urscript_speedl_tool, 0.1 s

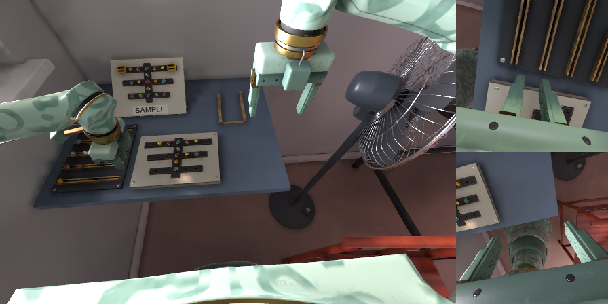R 101 263 282, 0 100 0, 100 0 8, 90. L -308 451 272, -20 98 0, -7 -1 100, 22. Base. Camera 505, 0 83 55, 100 0 0

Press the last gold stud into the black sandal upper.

speedl(in_tool([0.000, 0.000, 0.000, 0.00, 0.00, 0.00]), a=5) # right
rq_move(47) # right
speedl(in_tool([0.226, -0.039, 0.053, -0.04, 0.16, 0.00]), a=5) # left
rq_move(204) # left
set_base([0.000, 0.000, 0.00])
